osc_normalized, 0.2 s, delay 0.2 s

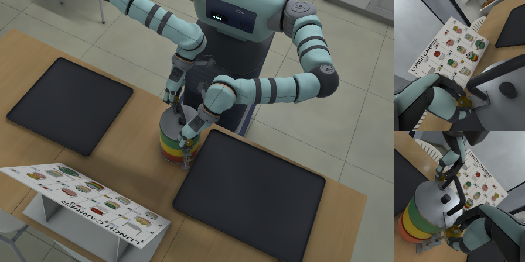R 517 -38 182, 0 0 -100, 99 -16 0, 19, tips 13 25 104, 20 57 105, 5 55 105. L 641 69 185, 0 0 -100, -92 40 0, 19, tips 14 -24 104, 20 -55 105, 5 -56 105. Base. Camera 1118 222 1125, -48 -13 -87, -40 91 8

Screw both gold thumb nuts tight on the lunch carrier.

[0.000, 0.000, 0.000, 0.000, 0.000, 0.000, 0.90, 0.000, 0.000, 0.000, 0.000, 0.000, 0.000, 0.000, 0.000, 0.000, 0.003, 0.003, 0.000, 0.001, 0.002, -0.301, 0.95, 0.001, -0.017, -0.013, 0.000, 0.016, -0.009, 0.000, 0.007, -0.005, 0.000, 0.000, 0.000]
